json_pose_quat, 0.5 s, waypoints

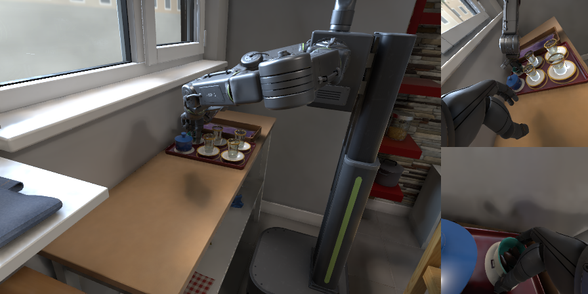R 568 -3 26, 7 -2 -100, 75 -66 7, 69, tips 14 -3 105, 20 83 106, 5 74 106, -9 36 47, -18 35 43. L 432 282 160, 0 -1 -100, -57 82 -1, 44, tips 12 -11 105, 20 -68 105, 6 -67 105, -9 -34 55, -18 -33 50. Base. Camera 92 1026 514, 29 -86 -43, -94 -34 5
{"right": {"position": [0.568, -0.003, 0.026], "rotation": [0.024, 0.910, 0.413, 0.027], "gripper": 0.069, "thumb": [0.014, -0.003, 0.105], "index": [0.020, 0.083, 0.106], "middle": [0.005, 0.074, 0.106], "ring": [-0.009, 0.036, 0.047], "little": [-0.018, 0.035, 0.043]}, "left": {"position": [0.432, 0.282, 0.160], "rotation": [0.000, -0.300, 0.954, -0.004], "gripper": 0.044, "thumb": [0.012, -0.011, 0.105], "index": [0.020, -0.068, 0.105], "middle": [0.006, -0.067, 0.105], "ring": [-0.009, -0.034, 0.055], "little": [-0.018, -0.033, 0.050]}, "base": [0.000, 0.000, 0.000]}

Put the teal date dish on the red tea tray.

{"right": {"position": [0.568, -0.003, 0.025], "rotation": [0.024, 0.911, 0.411, 0.028], "gripper": 0.052, "thumb": [0.013, 0.007, 0.106], "index": [0.020, 0.078, 0.107], "middle": [0.005, 0.066, 0.105], "ring": [-0.008, 0.035, 0.048], "little": [-0.018, 0.034, 0.043]}, "left": {"position": [0.432, 0.282, 0.161], "rotation": [0.000, -0.300, 0.954, -0.003], "thumb": [0.012, -0.013, 0.105], "index": [0.020, -0.066, 0.105], "middle": [0.006, -0.066, 0.105]}}
